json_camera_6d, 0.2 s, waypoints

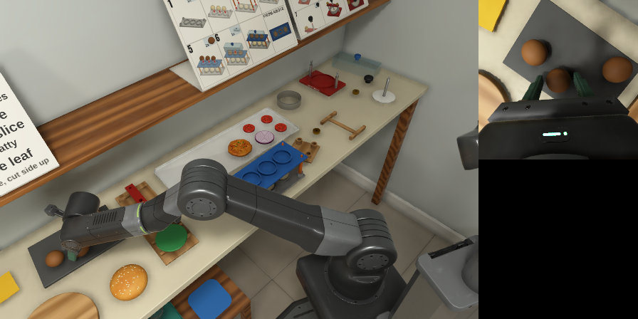R -483 262 1052, -37 60 71, 19 -70 69, 61. Base. Camera 935, -5 -71 -70
{"arm": {"position": [-0.483, 0.262, 1.052], "rotation": [-0.910, -0.390, -0.138, 0.193, -0.696, 0.692], "gripper": 0.061}, "base": [0.000, 0.000, 0.000]}

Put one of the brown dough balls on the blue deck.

{"arm": {"position": [-0.484, 0.265, 1.056], "rotation": [-0.910, -0.390, -0.138, 0.193, -0.695, 0.692], "gripper": 0.061}, "base": [0.000, 0.000, 0.000]}
